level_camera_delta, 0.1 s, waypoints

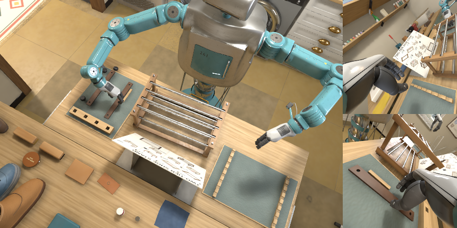R -241 1212 663, 0 100 0, 89 0 -46, 37, tips 15 21 125, 21 73 126, 4 73 126. L 433 987 343, -27 95 -13, 85 30 43, 20, tips 15 -29 124, 21 -64 125, 4 -64 125. Base. Camera 1271, 5 90 43, 100 -5 0

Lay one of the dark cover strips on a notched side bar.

R501520499500501500501t500500500i500501500 L500501500500499500499t500500500i500499500m500499500 B500501500
